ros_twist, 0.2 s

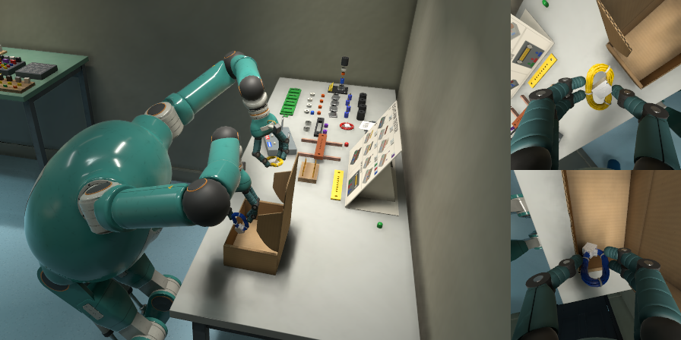R 391 -55 140, 19 -1 -98, 98 -11 18, 34, tips 0 -28 146, 12 20 147, -12 27 147. L 461 166 202, 34 -3 -94, -73 -63 -24, 36, tips 0 31 146, 12 -23 147, -12 -22 147. Base. Camera 532 -1084 943, -9 84 -53, 99 12 3

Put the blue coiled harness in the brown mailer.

right_twist: {linear: {x: 0.052, y: 0.007, z: -0.038}, angular: {x: 0.00, y: 0.00, z: 0.00}}
right_gripper: {position: 0.032}
right_thumb: {thumb_x: 0.000, thumb_y: 0.000, thumb_z: 0.000}
right_index: {index_x: 0.000, index_y: 0.000, index_z: 0.000}
right_middle: {middle_x: 0.000, middle_y: 0.000, middle_z: 0.000}
left_twist: {linear: {x: 0.000, y: 0.000, z: 0.000}, angular: {x: 0.00, y: 0.00, z: 0.00}}
left_gripper: {position: 0.032}
left_thumb: {thumb_x: 0.000, thumb_y: 0.000, thumb_z: 0.000}
left_index: {index_x: 0.000, index_y: 0.000, index_z: 0.000}
left_middle: {middle_x: 0.000, middle_y: 0.000, middle_z: 0.000}
cmd_vel: {linear: {x: 0.000, y: 0.000}, angular: {z: 0.00}}
